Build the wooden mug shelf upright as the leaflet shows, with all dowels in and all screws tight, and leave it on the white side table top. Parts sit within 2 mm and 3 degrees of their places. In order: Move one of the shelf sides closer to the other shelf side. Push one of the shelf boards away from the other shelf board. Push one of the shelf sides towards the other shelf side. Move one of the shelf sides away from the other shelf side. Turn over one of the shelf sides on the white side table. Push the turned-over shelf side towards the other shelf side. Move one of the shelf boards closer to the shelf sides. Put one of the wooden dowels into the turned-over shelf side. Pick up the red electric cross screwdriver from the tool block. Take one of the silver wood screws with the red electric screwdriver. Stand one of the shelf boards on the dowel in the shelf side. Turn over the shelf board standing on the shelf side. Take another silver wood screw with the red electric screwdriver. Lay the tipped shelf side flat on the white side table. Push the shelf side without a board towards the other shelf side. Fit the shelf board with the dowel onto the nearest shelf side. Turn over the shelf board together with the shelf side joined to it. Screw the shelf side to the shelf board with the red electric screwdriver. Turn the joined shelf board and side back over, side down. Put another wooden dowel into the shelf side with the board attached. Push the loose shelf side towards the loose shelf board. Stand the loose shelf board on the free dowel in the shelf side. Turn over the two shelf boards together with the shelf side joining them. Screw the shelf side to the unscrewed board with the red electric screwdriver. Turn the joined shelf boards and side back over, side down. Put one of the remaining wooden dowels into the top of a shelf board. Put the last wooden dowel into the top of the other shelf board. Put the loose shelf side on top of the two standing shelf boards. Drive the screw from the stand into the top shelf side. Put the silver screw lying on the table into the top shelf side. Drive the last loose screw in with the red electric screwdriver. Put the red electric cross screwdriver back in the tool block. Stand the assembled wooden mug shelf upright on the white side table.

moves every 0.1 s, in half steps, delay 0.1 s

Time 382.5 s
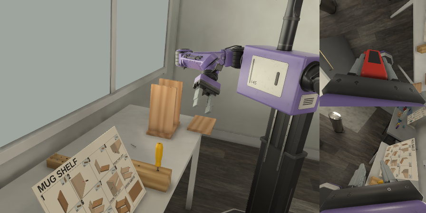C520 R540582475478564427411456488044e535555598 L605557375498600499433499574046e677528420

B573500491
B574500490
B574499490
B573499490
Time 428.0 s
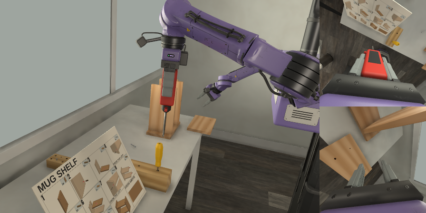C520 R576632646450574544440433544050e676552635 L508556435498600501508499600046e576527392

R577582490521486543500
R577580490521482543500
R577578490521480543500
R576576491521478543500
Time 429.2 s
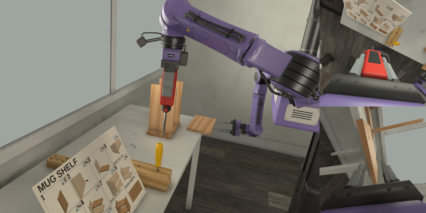C520 R609669643407507536494400503050e659579630 L508556435498600501508499600046e576527392

hold
hold
hold
hold
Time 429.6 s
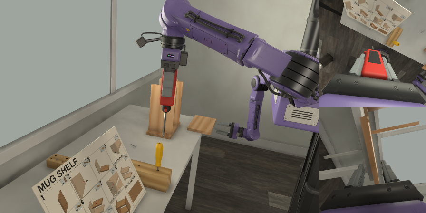C520 R606672644406500534500400499050e655588625 L507556435498600501508499600046e576527392

hold
R479500506
R457500512497500499500
R438498517
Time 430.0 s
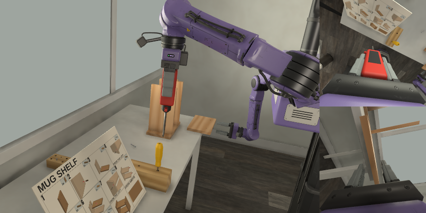C520 R605672645406500534500400499050e655588625 L508556435498600501508499600046e576527392

R436500522
R438500521
R445500519
R453498518
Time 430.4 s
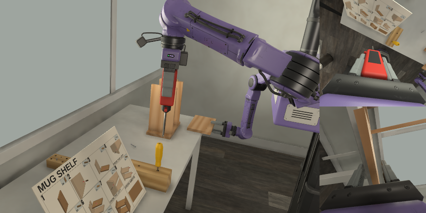C520 R595672648406500534500400500050e651588624 L507556435498600501508499600046e576527392

R463500514
R478500508
R489500504
hold
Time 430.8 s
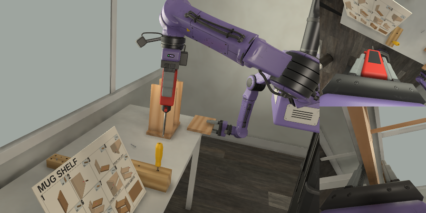C520 R589672650406501534500400500050e648588623 L507556435498600501508499600046e576527392

hold
hold
R500500500500500500460
R500500500500500500460
R500500500500500500465
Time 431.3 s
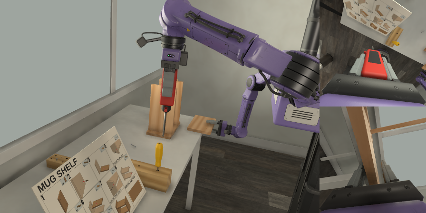C520 R589672650406501534500400500035e647588623 L508556435498600501508499600046e576527392

hold
hold
R500500500500500500500
hold
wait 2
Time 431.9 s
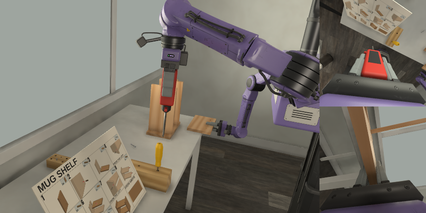C520 R589672650406500534500400500022e647588623 L508556435498600501508499600046e576527392

R500456500506500498500e520456531
R499416498513500495500e539418552
R496394495525500493500e549404556
R495402491537498490500e548418542
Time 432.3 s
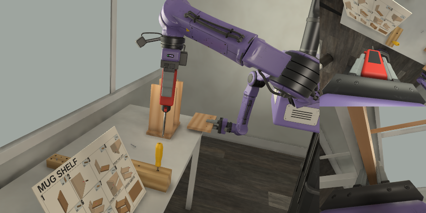C520 R589665650406502535497400497022e650583627 L507556436498600501508499600046e576527392

R491422488545498489500e540442526
R489436489548498486500
R488444492548500486500
R490448491548500486500
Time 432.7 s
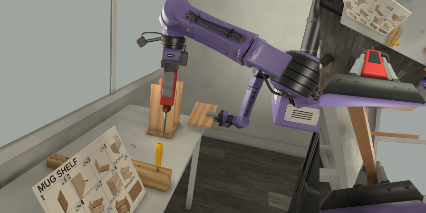C520 R587653648406501534489404473022e657571633 L508556435498600501508499600046e576527392

R490448491548500486500
R491448488548500486500
R490448491548500486500
R490450491548500486500
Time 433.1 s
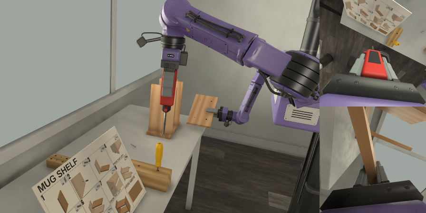C520 R586645647406501535480416449022e662565634 L507556436498600501508499600046e576527392

R490450491547498484500
R490448491547498484500
R490446491547500484500
R490444491548500486500
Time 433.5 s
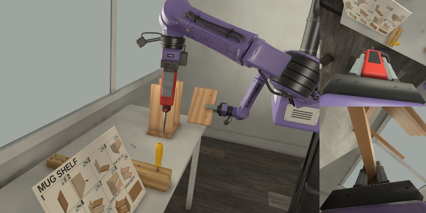C520 R584638646406502534473435429022e668561635 L507556436498600501508499600046e576527392

R488444492547500484500
R486442492547500484500
R485438493547500484500
R485434493547500484500
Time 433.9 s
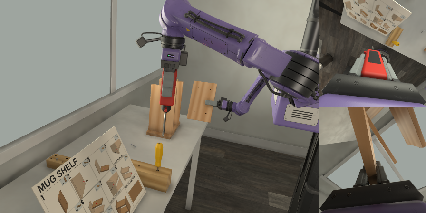C520 R582629644406502535468459415022e676557634 L507556436498600501508499600046e576527392

R483428494547502484500
R480422497547502482500
R474410499544504481500
R469400503543504479500
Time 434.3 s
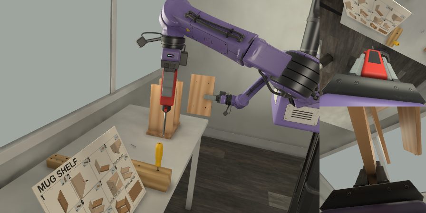C520 R578618644407504536464487408022e685555632 L507556436498600501508499600046e576527392

R462386506540506481500
R454376509537508480500
R444382504538506481500
R437398498542504480500
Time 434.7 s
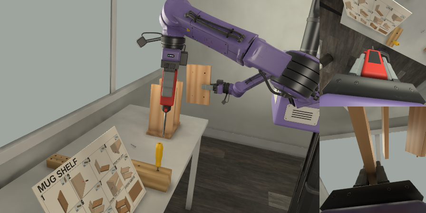C520 R572601645409508541460511409022e694554628 L508556436498600501508499600046e576527392

R434420491545500483500
R437440485547498482500
R440454482547496484500
R444464481547496484500
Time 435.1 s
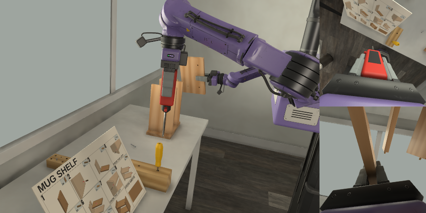C520 R561589644410508543463537415022e689553630 L507556436498600501508499600046e576527392

R445472478548494486500
R444478476548494486500
R445482474548494486500
R445486474548494486500
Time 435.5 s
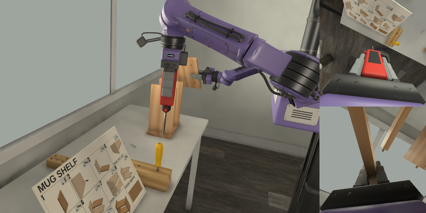C520 R552585641410505542470562428022e680552633 L507556436498600501508499600046e576527392

R447490473548492486500
R447490473548492486500e443500507
R449492472548492486500e445500506
R449494472548492486500e444500504
